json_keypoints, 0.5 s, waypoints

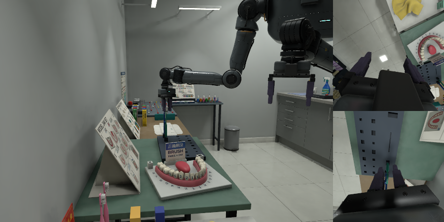R 137 -671 238, 0 0 -100, 80 -60 0, 26. L 462 -33 369, 0 0 -100, 0 -100 0, 94. Base. Camera 1256 -12 467, -85 -50 -18, -51 86 -1
{"right": {"points": [136.2, -671.1, 358.3, 118.1, -657.1, 238.3, 155.0, -684.6, 238.4]}, "left": {"points": [462.0, -33.2, 489.0, 462.0, -90.3, 369.0, 462.0, 23.7, 369.0]}, "base": [0.0, 0.0, 0.000]}

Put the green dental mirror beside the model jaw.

{"right": {"points": [93.3, -706.2, 356.1, 79.2, -687.6, 236.2, 106.9, -724.3, 236.1]}, "left": {"points": [462.2, -33.6, 489.1, 462.2, -90.6, 369.2, 462.2, 23.4, 369.1]}}
